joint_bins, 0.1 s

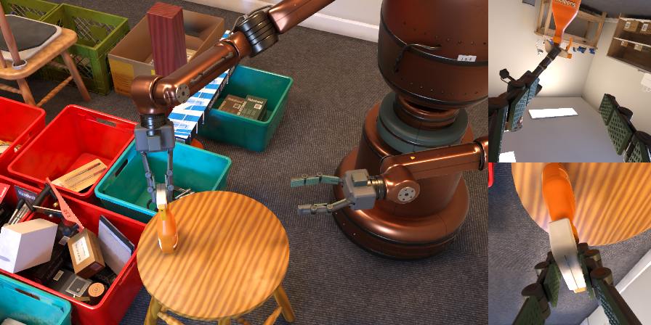R joints 52 50 -9 50 65 -76 -40, 783 -571 707, 41 23 -88, -49 87 0, 24. L joints 37 8 -55 76 17 5 9, 650 -239 702, 50 -87 0, 87 50 1, 82. Torso joints 257. Camera 1554 -28 1776, -64 -26 -72, -38 93 0

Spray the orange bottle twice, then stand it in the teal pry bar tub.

128 128 128 128 128 128 128 23 128 128 128 128 128 128 128 151 128
